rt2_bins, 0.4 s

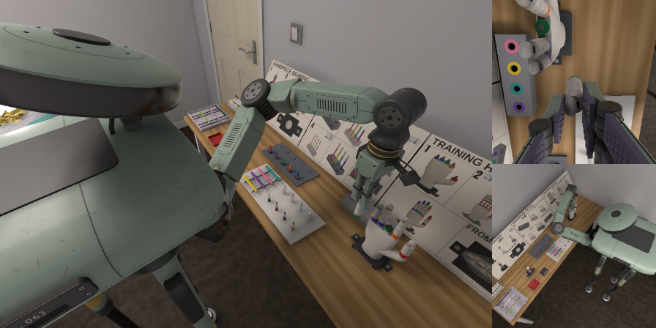R 577 -211 232, 0 1 -100, -99 11 0, 16. Base. Camera 123 -383 723, 40 63 -67, 81 -58 -7

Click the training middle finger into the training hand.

0 125 82 141 128 128 128 237 128 128 128
